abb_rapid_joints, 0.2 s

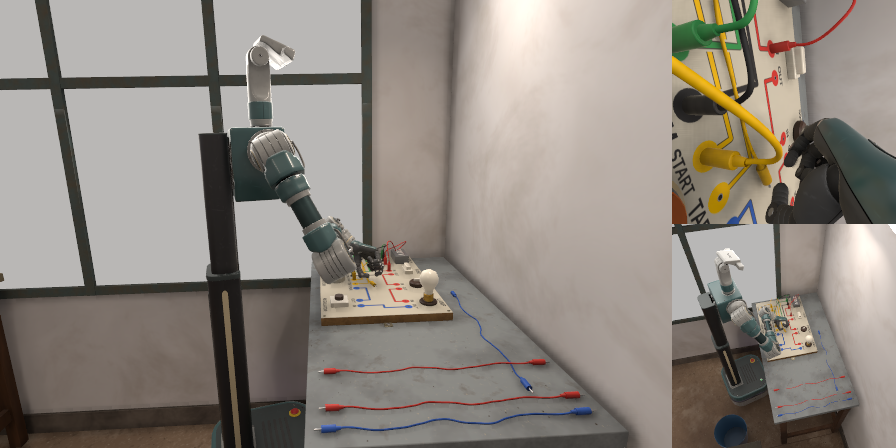R joints 23 26 -75 115 -23 -110 45, 387 -87 855, 8 -64 -77, 99 12 0, 10, tips 18 29 106, 17 65 108, 7 44 74, -10 40 66, -21 39 59. Torso joints 788. Base. Camera -75 -1246 1323, 27 94 -22, 96 -28 -2
MoveAbsJ [23.4,25.7,-75.1,115.0,-22.7,-110.0,44.7], vmax, fine, tool0;
g_MoveTo 9.9;
Set_thumb [17.7,29.3,106.3];
Set_index [17.5,65.0,107.9];
Set_middle [6.5,43.6,74.2];
Set_ring [-9.6,40.3,65.8];
Set_little [-21.2,38.8,59.3];
Set_torso [788.1];
Set_base [0.0,0.0,0.0];

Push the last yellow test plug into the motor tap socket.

MoveAbsJ [22.9,22.3,-75.3,109.0,-25.0,-112.7,46.2], vmax, fine, tool0;
g_MoveTo 9.7;
Set_thumb [17.7,28.9,106.3];
Set_index [17.4,64.7,107.9];
Set_middle [6.5,43.9,73.8];
Set_ring [-9.6,40.3,65.9];
Set_little [-21.0,38.8,59.4];
Set_base [0.1,-0.1,0.0];
